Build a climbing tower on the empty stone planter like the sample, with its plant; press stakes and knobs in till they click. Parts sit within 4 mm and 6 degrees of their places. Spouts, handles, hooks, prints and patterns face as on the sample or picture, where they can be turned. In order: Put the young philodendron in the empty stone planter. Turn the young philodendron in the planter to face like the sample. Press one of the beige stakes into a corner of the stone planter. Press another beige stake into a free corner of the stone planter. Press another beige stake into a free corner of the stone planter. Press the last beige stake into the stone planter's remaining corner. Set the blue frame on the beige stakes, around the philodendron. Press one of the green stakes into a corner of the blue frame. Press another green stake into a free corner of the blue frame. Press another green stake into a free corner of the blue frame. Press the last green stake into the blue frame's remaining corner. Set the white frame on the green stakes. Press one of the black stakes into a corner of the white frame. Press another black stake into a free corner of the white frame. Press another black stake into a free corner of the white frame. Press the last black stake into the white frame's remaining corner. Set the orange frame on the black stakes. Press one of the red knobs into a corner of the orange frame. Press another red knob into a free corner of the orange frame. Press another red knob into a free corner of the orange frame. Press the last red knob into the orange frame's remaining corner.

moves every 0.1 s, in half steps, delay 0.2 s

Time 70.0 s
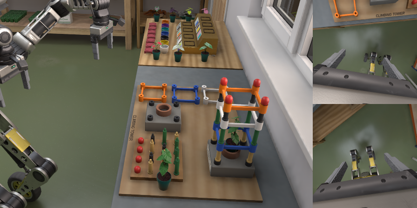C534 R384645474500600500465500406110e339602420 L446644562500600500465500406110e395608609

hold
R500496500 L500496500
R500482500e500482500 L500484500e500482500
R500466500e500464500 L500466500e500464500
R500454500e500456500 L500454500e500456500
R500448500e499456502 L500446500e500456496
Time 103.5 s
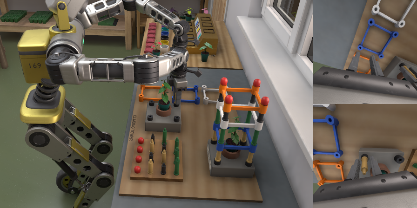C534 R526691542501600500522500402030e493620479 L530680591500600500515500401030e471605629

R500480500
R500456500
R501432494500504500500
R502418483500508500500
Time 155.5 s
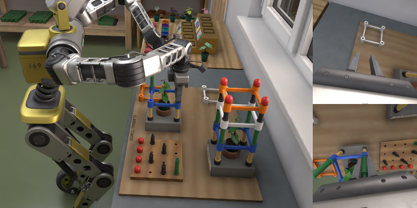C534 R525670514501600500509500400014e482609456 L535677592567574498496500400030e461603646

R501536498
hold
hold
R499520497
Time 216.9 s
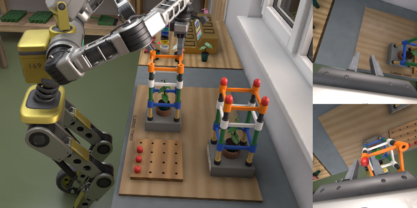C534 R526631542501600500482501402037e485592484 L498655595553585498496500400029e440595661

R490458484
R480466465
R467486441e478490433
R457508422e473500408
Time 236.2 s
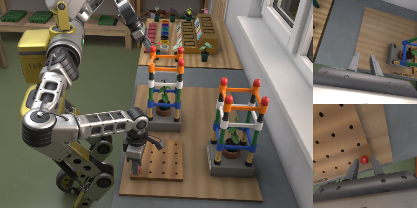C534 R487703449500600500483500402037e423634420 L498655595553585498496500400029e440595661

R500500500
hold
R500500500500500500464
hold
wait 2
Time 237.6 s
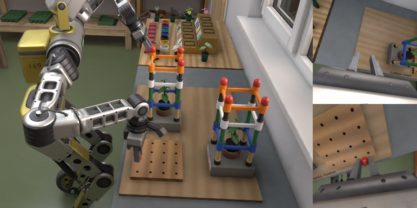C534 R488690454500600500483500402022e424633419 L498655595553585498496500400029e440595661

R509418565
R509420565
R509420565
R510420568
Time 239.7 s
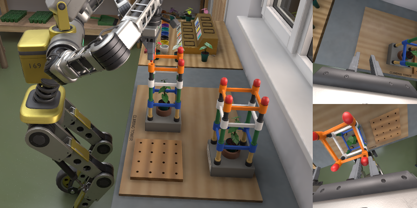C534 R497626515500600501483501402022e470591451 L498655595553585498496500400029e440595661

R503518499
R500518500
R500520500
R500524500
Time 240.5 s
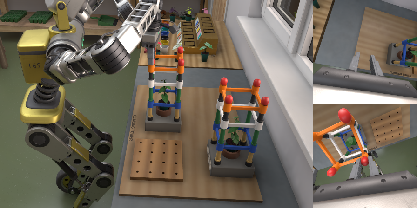C534 R498631515501600501482501402022e470593450 L498655595553585498496500400029e440595661

hold
hold
R501514498499500502500
R500504500500500500500
R500502500
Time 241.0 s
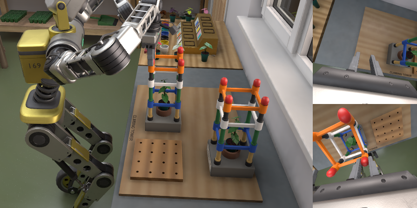C534 R498632515502600501482501402022e470594450 L498655595553585498496500400029e440595661

R500502500498500499515
R500500500
hold
hold
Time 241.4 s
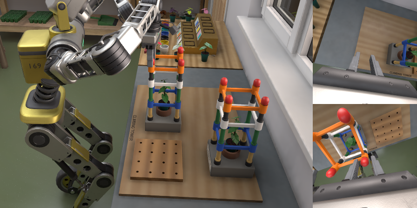C534 R498632515502600500482501402037e471594450 L498655595553585498496500400029e440595661

R500496500
R500482500
R499468497
R495458484e485484495
R488458467500500500517e476490481
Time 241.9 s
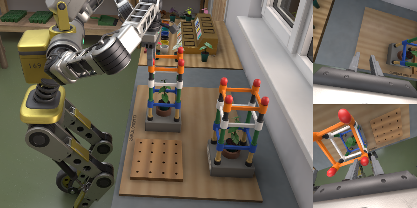C534 R498630515502600500482501402037e470593450 L498655595553585498496500400029e440595661

R480472443e466508460
R472488423500500500519e458524445
R468500412e453536438
R468506412e452542440
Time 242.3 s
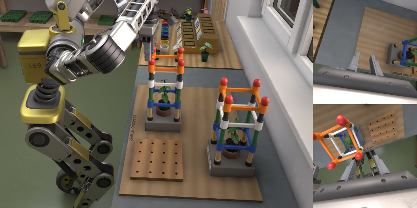C534 R495622508502600500482501402054e466592446 L498655595553585498496500400029e440595661

R472510418e453544447
R474510427e448532456
R479508444e451516468
R487504464e464504482
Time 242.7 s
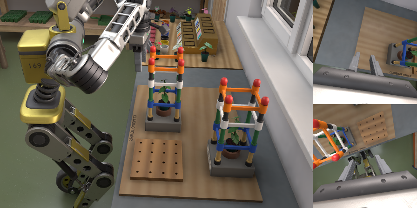C534 R488623489502600501482501402061e455601433 L498655595553585498496500400029e440595661

R493502483
hold
hold
hold
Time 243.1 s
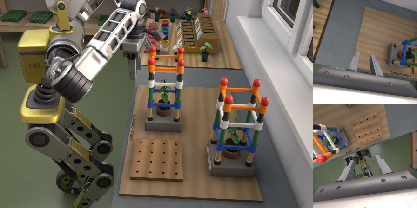C534 R485624481502600501482501402061e447603428 L498655595553585498496500400029e440595661

hold
hold
hold
hold
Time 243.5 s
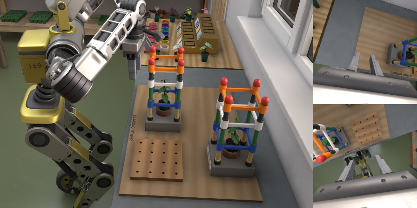C534 R485624481502600500482501402061e447603428 L498655595553585498496500400029e440595661

hold
hold
hold
hold
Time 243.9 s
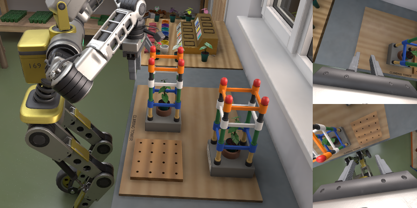C534 R485624481502600500482501402061e447603429 L498655595553585498496500400029e440595661

done
